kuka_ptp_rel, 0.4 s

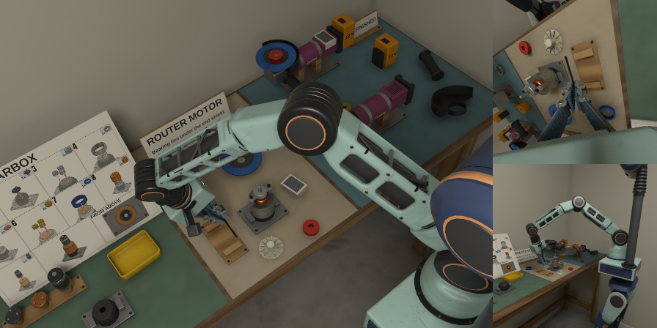R joints -23 50 23 79 -37 75 -119, 498 236 73, -1 -42 -91, 7 91 -42, 2. Torso joints 429. Base. Camera -111 485 1118, 53 -30 -80, -59 -80 -10

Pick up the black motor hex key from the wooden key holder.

PTP_REL {A1 10.96, A2 -17.41, A3 -0.66, A4 13.96, A5 17.62, A6 -11.08, A7 24.85}
GRIP(0.5)
